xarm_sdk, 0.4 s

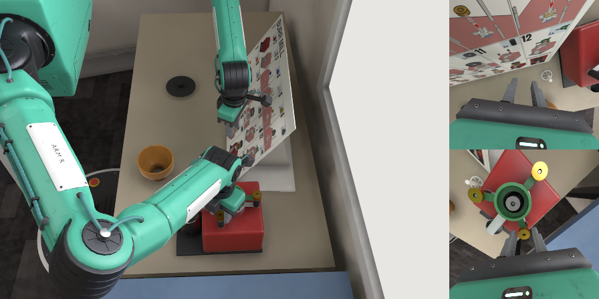R 468 -327 930, 0 0 -100, 80 -60 0, 33. L 511 -40 922, -1 -1 -100, -46 -89 1, 30. Base. Camera 457 -853 1887, 2 61 -79, 100 -3 0
right.set_servo_cartesian([467.6, -327.0, 930.1, 179.8, 0.2, 53.2])
right.set_gripper_position(253)
left.set_servo_cartesian([510.8, -39.8, 921.7, 179.4, 0.3, -27.4])
left.set_gripper_position(235)
base.move(0.0, 0.0, 0.0)

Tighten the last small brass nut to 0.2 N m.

right.set_servo_cartesian([467.0, -327.3, 930.1, 179.8, 0.1, 104.2])
left.set_servo_cartesian([510.7, -39.9, 921.7, 179.4, 0.3, -27.4])
base.move(0.0, 0.1, 0.0)
